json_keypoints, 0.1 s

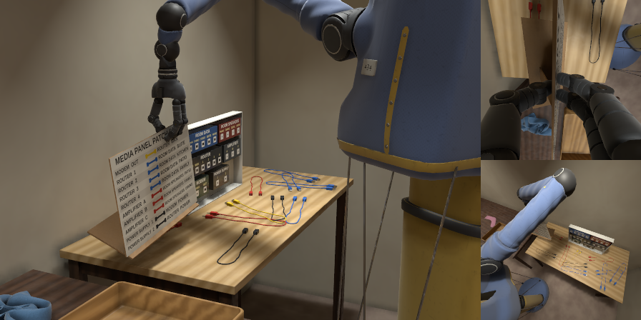R 505 -573 1214, 0 0 -100, -59 81 0, 0, tips 0 -20 174, 15 1 177, -15 1 177. Base. Camera 1185 1144 1573, -46 -85 -23, -88 48 0
{"arm": {"points": [504.6, -573.2, 1334.4, 510.7, -580.9, 1214.4, 498.9, -564.7, 1214.4], "thumb": [0.0, -20.0, 174.4], "index": [15.2, 0.7, 176.5], "middle": [-15.2, 0.9, 176.8]}, "base": [0.0, 0.0, 0.000]}

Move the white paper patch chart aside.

{"arm": {"points": [504.1, -573.3, 1334.9, 510.7, -580.9, 1214.9, 498.9, -564.8, 1214.9], "thumb": [0.0, -2.6, 167.0], "index": [15.2, -14.3, 168.6], "middle": [-15.2, -15.1, 168.0]}, "base": [46.8, 2.5, 0.001]}
